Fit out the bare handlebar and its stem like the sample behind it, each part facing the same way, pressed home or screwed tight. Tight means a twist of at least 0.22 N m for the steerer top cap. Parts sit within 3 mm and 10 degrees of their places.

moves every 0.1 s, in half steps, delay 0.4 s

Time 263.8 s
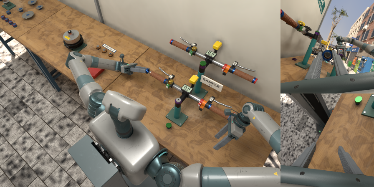C555 R571778361453586482531536588071e610694292 L487775488583470452444450434031e376740487

hold
hold
hold
hold
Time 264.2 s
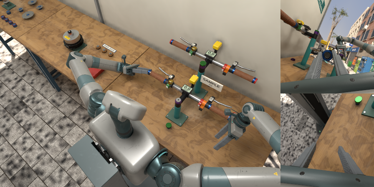C555 R572778361453586482531536588071e610694292 L490775486582470452444450435031e377740488

L505496491
L508496489
L508496489
hold
hold
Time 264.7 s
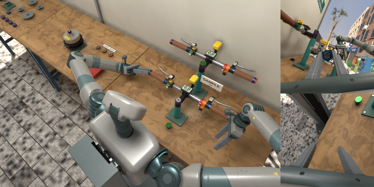C555 R572778361453586482531536588071e610694292 L491775485582470452444450435031e377740488

hold
L503496495
L499498497500500500511
hold
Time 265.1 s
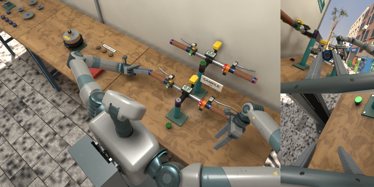C555 R571778361453586482531536588071e610694292 L491775485583470452444450434031e377740488

hold
L498498499
R502498501500502500477 L495498502
R518494509504508502500 L483498511
R540492523507518504471 L470498523
R568494542511528506500 L461498532
